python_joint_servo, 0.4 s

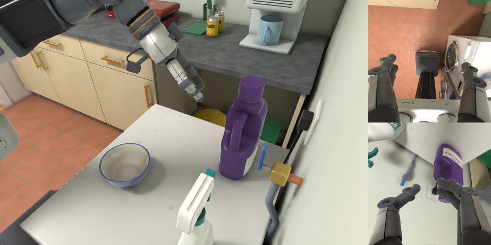R joints 56 108 73 -12 -72 -94, 349 -704 305, 16 -59 -79, 81 53 -24, 32, tips 0 -27 144, 12 22 145, -12 22 145. L joints -19 113 191 0 -113 109, 581 -15 343, 0 0 -100, 0 -100 0, 126, tips 0 75 145, 12 -74 147, -12 -74 147. Torso joints 687. Camera -17 -896 574, 64 40 -65, 50 -86 -3
right.servo_j([0.983, 1.887, 0.073, -0.207, -1.265, -1.642])
right.gripper.move(0.032)
right.move_thumb(0.000, -0.027, 0.144)
right.move_index(0.012, 0.022, 0.145)
right.move_middle(-0.012, 0.022, 0.145)
left.servo_j([-0.334, 1.977, 0.191, 0.000, -1.978, 1.905])
left.gripper.move(0.126)
left.move_thumb(0.000, 0.075, 0.145)
left.move_index(0.012, -0.074, 0.147)
left.move_middle(-0.012, -0.074, 0.147)
torso.move(0.687)

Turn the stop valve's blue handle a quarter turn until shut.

right.servo_j([0.991, 1.807, 0.069, -0.382, -1.070, -1.308])
right.gripper.move(0.040)
right.move_thumb(0.000, -0.029, 0.145)
right.move_index(0.012, 0.028, 0.146)
right.move_middle(-0.012, 0.028, 0.146)
